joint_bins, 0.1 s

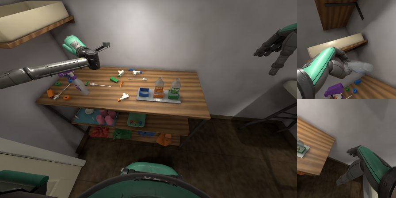R joints 72 79 -40 117 71 -89 42, 477 -351 355, 0 0 -100, 98 -18 0, 96, tips 15 -12 123, 21 106 124, 4 106 125, -13 107 122, -28 104 102. L joints 87 59 -94 94 -8 -91 114, 638 456 297, 58 59 -56, -18 -57 -80, 18, tips 15 -29 124, 24 -62 125, 6 -62 125, -10 -43 56, -22 -42 51. Torso joints 257. Base. Camera 128 9 544, 62 8 -78, 11 -99 -1

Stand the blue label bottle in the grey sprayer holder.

128 128 128 128 128 128 128 255 128 128 128 128 128 128 128 128 128 128 128 128 128 128 128 132 118 127 132 134 115 123 9 128 128 128 128 128 128 128 128 128 128 128 128 128 128 128 128 128 128 128
